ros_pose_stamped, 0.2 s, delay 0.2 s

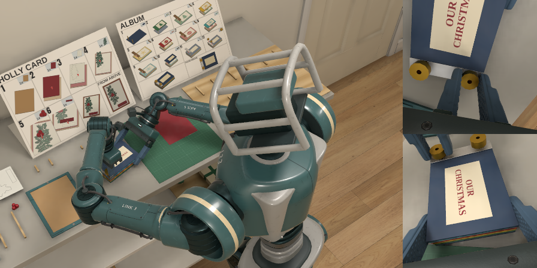R 565 -18 837, 6 80 -59, 100 -8 0, 95. L 543 85 867, 0 -1 -100, -100 9 0, 21. Base. Camera -358 760 2287, 40 -52 -75, -78 -62 1
right_pose: {position: {x: 0.5648, y: -0.0178, z: 0.8366}, orientation: {x: -0.656, y: -0.605, z: -0.332, w: 0.307}}
right_gripper: {position: 0.0948}
left_pose: {position: {x: 0.5435, y: 0.0854, z: 0.8670}, orientation: {x: 0.676, y: -0.737, z: 0.003, w: 0.001}}
left_gripper: {position: 0.0215}
base: {forward: 0.0000, left: 0.0000, turn_left: 0.000}

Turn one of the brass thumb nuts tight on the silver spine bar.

right_pose: {position: {x: 0.5652, y: -0.0187, z: 0.8368}, orientation: {x: -0.656, y: -0.605, z: -0.332, w: 0.304}}
right_gripper: {position: 0.0845}
left_pose: {position: {x: 0.5434, y: 0.0862, z: 0.8680}, orientation: {x: 0.286, y: -0.958, z: 0.000, w: -0.001}}
left_gripper: {position: 0.0104}
base: {forward: 0.0000, left: -0.0001, turn_left: 0.000}
